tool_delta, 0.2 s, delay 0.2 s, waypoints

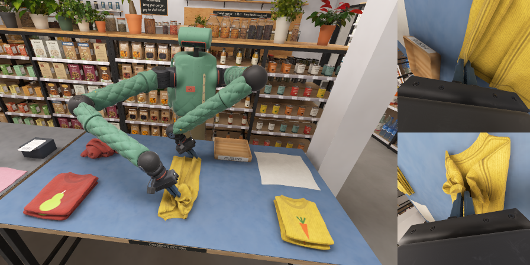R -66 661 599, 54 84 -4, -84 54 5, 5. L 11 678 909, 61 79 -4, -79 61 5, 4. Base. Camera 711, 2 49 87, 100 -5 0

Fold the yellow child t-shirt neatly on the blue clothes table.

R500506506503500500502 L500502502503500500501 B500500500
